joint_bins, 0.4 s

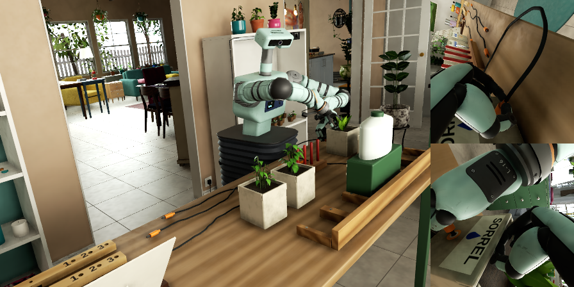R joints 101 51 -91 127 59 -56 45, 450 0 110, 48 -8 -88, 17 99 0, 0, tips 14 33 90, 16 42 91, 6 36 58. L joints 63 47 -64 128 70 -65 9, 387 1 39, 35 -5 -93, 10 99 -2, 0, tips 15 -28 90, 16 -43 92, 6 -38 52. Torso joints 204. Base. Camera 1065 -1541 564, -65 71 -29, 75 65 -9

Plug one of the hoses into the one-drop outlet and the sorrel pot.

123 127 127 126 122 129 127 0 129 132 125 129 124 125 128 128 127 130 127 128 120 132 132 120 0 128 128 128 128 128 128 128 128 128 128 128 128 128
